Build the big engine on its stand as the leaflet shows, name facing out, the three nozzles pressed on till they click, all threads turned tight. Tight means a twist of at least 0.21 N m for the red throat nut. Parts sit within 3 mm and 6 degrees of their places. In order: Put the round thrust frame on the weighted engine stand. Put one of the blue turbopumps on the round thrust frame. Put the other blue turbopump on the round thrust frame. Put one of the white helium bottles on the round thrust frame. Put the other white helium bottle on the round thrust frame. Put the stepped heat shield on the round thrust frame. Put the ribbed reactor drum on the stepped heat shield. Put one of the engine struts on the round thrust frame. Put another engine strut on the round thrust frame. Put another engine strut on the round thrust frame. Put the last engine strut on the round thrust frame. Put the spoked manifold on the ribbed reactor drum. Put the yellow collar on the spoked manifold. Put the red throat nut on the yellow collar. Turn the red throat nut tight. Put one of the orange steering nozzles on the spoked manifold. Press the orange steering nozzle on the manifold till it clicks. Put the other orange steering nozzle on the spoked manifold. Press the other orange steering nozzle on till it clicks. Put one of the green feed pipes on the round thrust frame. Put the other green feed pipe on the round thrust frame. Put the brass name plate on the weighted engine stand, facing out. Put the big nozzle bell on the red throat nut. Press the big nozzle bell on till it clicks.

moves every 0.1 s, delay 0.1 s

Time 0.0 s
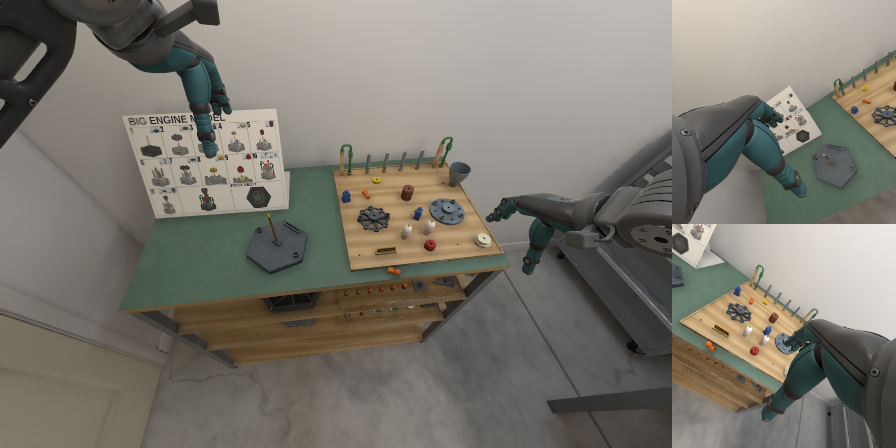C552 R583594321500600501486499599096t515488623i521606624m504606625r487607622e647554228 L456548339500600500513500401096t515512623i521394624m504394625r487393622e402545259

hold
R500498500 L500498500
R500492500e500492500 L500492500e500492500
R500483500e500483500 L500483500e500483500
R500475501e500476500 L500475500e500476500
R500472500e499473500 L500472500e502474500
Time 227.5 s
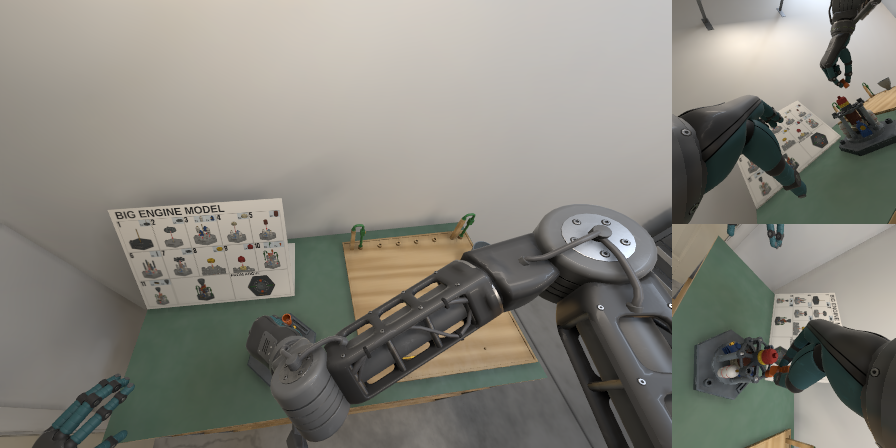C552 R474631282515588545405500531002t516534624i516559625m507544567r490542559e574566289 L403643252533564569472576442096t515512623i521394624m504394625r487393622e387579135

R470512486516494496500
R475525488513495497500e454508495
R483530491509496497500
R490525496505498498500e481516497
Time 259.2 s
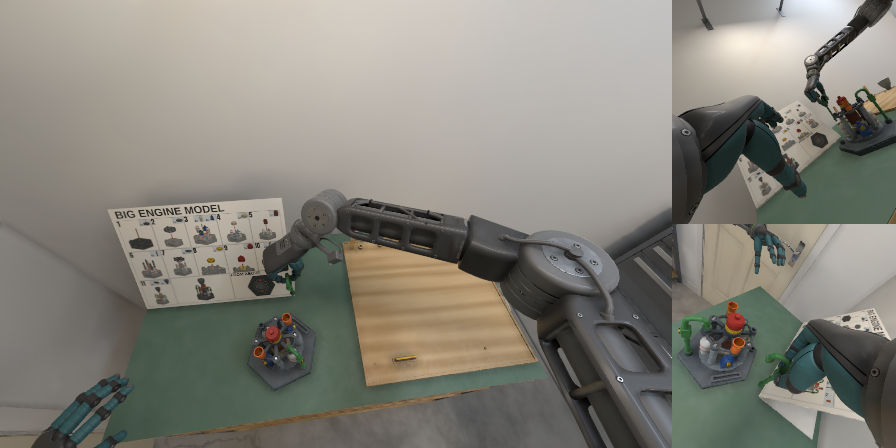C552 R471638316499600500404499471003t515533624i517556625m507545563r490543555e574579289 L403643252533564569472576442096t515512623i521394624m504394625r487393622e387579135

R480506480500481500500
R480507481500480500500
R480506481500480500500
R480506480500480500500
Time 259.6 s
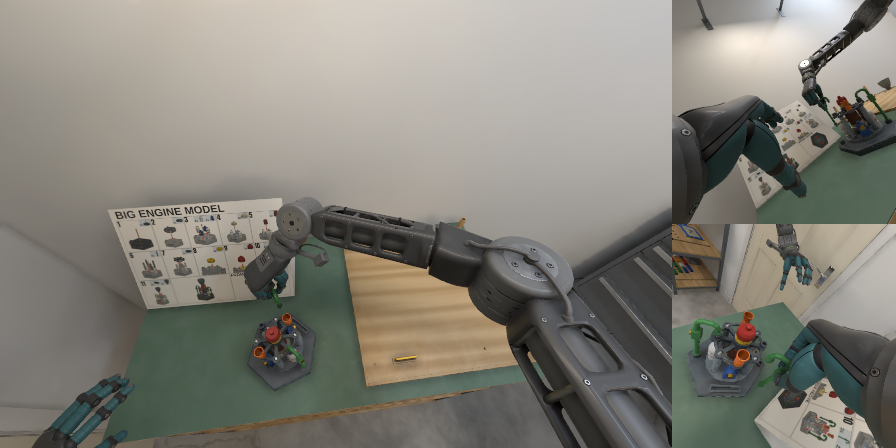C552 R463641308499600500416499446003t515533624i517556625m507545563r490543555e563583289 L403643252533564569472576442096t515512623i521394624m504394625r487393622e387579135

R480507481500481500500
R481508482500482500500
R484508485500485500500
R490508489500489500500
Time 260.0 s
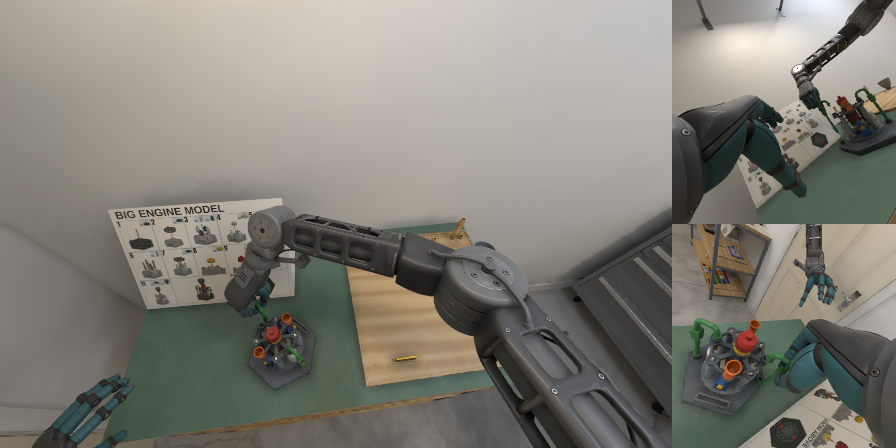C552 R455644301499600500433499426003t515533624i517556625m507545563r490543555e550586286 L403643252533565569472576442096t515512623i521394624m504394625r487393622e387579135

R495507494500494500500
R498504498
hold
hold
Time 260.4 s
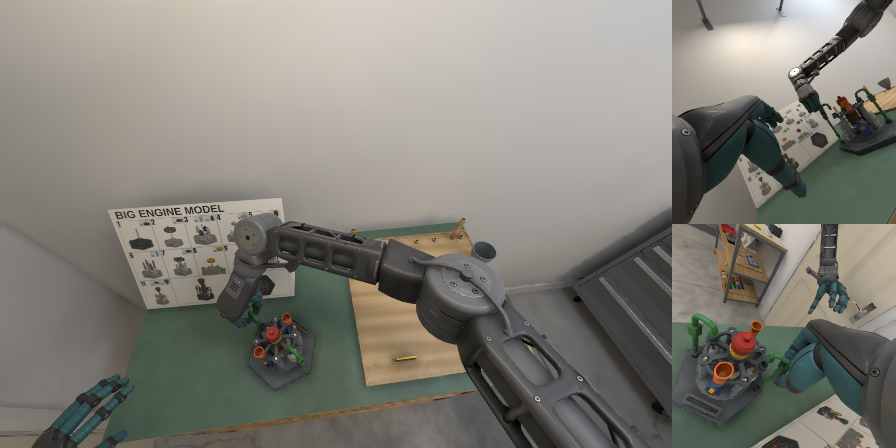C552 R452646297499600500442499419003t515533624i517556625m507545563r490543555e544588285 L403643252533565569472576442096t515512623i521394624m504394625r487393622e387579135

R500501500501499499500
R500503500501497499500
R499506500501497499500
R499509500501497499500e493500498
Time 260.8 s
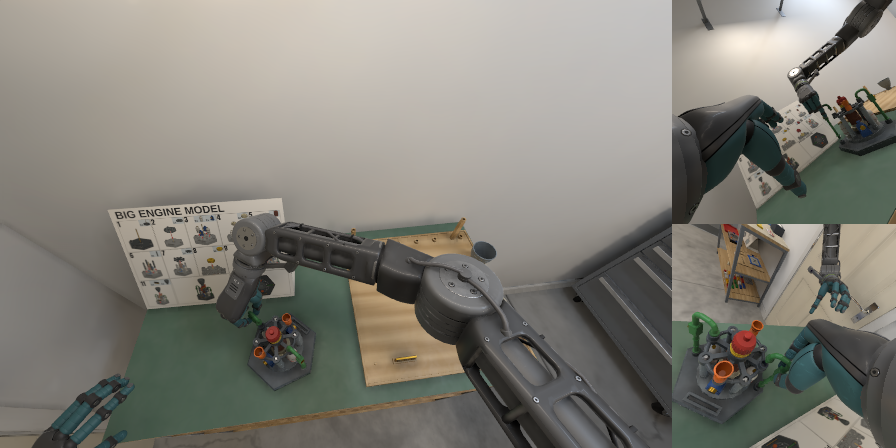C552 R452647297500600501443501418003t515533624i517556625m507545563r490543555e543588284 L403643252533564569472576442096t515512623i521394624m504394625r487393622e387579135

R500509499e496500499
R500508500e498502499
R500507500e499503499
R500505500
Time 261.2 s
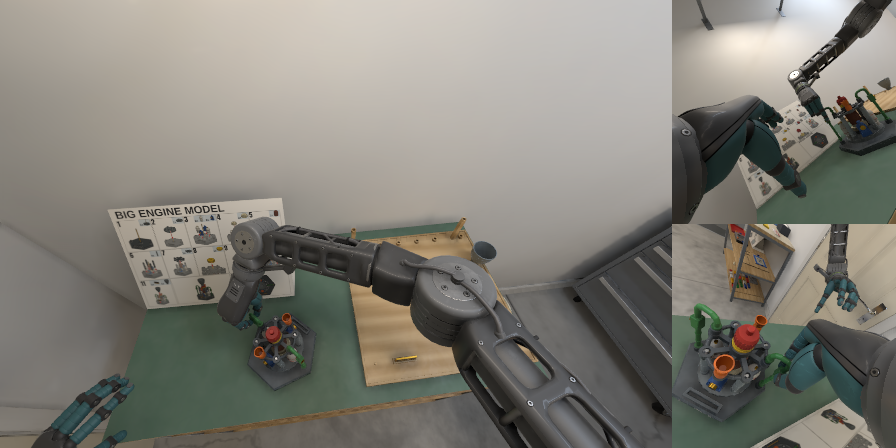C552 R452650297501600502445502416003t516533624i517556625m507545563r490543555e542588284 L403643252533564569472576442096t515512623i521394624m504394625r487393622e387579135

hold
R500501500
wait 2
R500500500t501505499i500495499
R500499500t500499500i500499500
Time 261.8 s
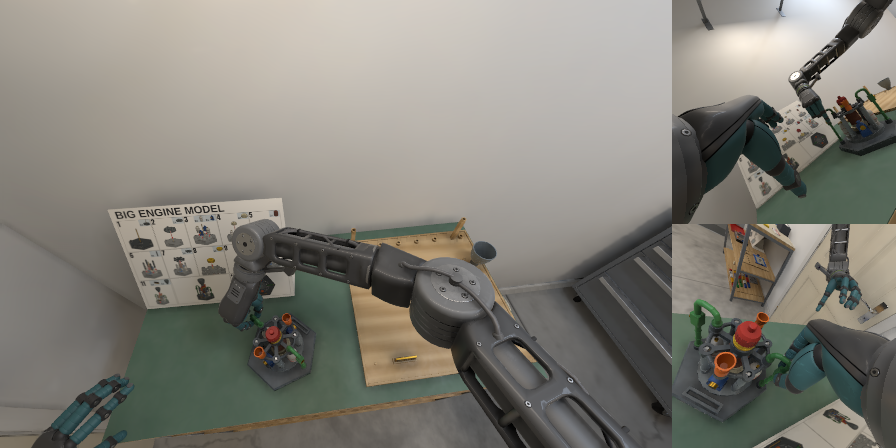C552 R452651297501600502445502416003t516533624i517556625m507545563r490543555e542589283 L403643252533564569472576442096t515512623i521394624m504394625r487393622e387579135

Rt500498500i500502500
R500499501t500496500i500504500
R501495501t500490500i499513500m500500502r500499502
R501489500501499500500t500478500i499525500m500497504r500499505
